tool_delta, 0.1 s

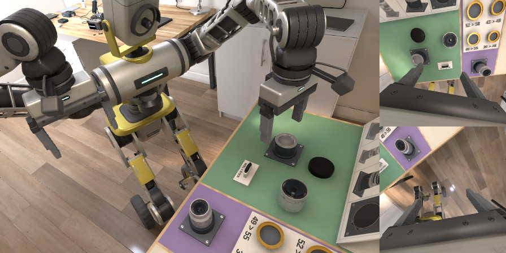R -251 321 357, 0 100 0, -81 0 -58, 110. L 154 370 389, 0 100 0, -81 0 -58, 90. Base. Camera 1376, -8 66 74, 99 12 0

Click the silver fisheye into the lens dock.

R500499500500500500500 L534515529499501499500 B500500500
